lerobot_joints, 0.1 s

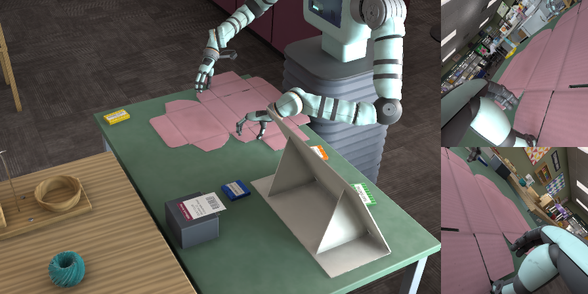R joints 11 46 -28 107 55 -43 11, 454 -208 820, 21 15 -97, 80 55 26, 50, tips 13 8 104, 18 71 105, 3 71 105. L joints 15 36 -32 108 43 -51 22, 453 137 820, 21 -15 -97, -79 56 -26, 50, tips 12 -7 104, 18 -70 106, 3 -70 105. Torso joints 290. Base. Camera 1259 1459 1901, -37 -71 -59, -88 47 0
{"right_j1.pos": 11.5, "right_j2.pos": 45.6, "right_j3.pos": -27.5, "right_j4.pos": 106.8, "right_j5.pos": 54.5, "right_j6.pos": -42.9, "right_j7.pos": 10.8, "right_grip.pos": 62, "right_thumb_x.pos": 13.1, "right_thumb_y.pos": 8.4, "right_thumb_z.pos": 104.1, "right_index_x.pos": 17.7, "right_index_y.pos": 71.0, "right_index_z.pos": 105.1, "right_middle_x.pos": 3.5, "right_middle_y.pos": 71.0, "right_middle_z.pos": 105.1, "left_j1.pos": 15.2, "left_j2.pos": 36.5, "left_j3.pos": -32.3, "left_j4.pos": 108.1, "left_j5.pos": 42.8, "left_j6.pos": -50.7, "left_j7.pos": 21.9, "left_grip.pos": 63, "left_thumb_x.pos": 11.7, "left_thumb_y.pos": -7.4, "left_thumb_z.pos": 104.2, "left_index_x.pos": 17.7, "left_index_y.pos": -70.5, "left_index_z.pos": 105.6, "left_middle_x.pos": 3.4, "left_middle_y.pos": -70.4, "left_middle_z.pos": 105.3, "t1.pos": 289.8, "forward.pos": 0.0, "left.pos": 0.0, "turn_left.pos": 0.0}

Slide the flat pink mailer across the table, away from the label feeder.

{"right_j1.pos": 9.5, "right_j2.pos": 46.8, "right_j3.pos": -27.3, "right_j4.pos": 107.6, "right_j5.pos": 54.7, "right_j6.pos": -41.1, "right_j7.pos": 9.7, "right_grip.pos": 74, "right_thumb_x.pos": 12.5, "right_thumb_y.pos": -1.3, "right_thumb_z.pos": 103.8, "right_index_x.pos": 17.7, "right_index_y.pos": 71.6, "right_index_z.pos": 105.4, "right_middle_x.pos": 3.5, "right_middle_y.pos": 70.5, "right_middle_z.pos": 104.8, "left_j1.pos": 13.6, "left_j2.pos": 35.2, "left_j3.pos": -32.5, "left_j4.pos": 109.2, "left_j5.pos": 40.5, "left_j6.pos": -50.9, "left_j7.pos": 22.5, "left_grip.pos": 69, "left_thumb_x.pos": 16.5, "left_thumb_y.pos": -1.8, "left_thumb_z.pos": 104.3, "left_index_x.pos": 17.7, "left_index_y.pos": -71.2, "left_index_z.pos": 105.1, "left_middle_x.pos": 3.4, "left_middle_y.pos": -70.7, "left_middle_z.pos": 105.3, "t1.pos": 289.4, "forward.pos": -0.1, "left.pos": -0.1, "turn_left.pos": 0.0}
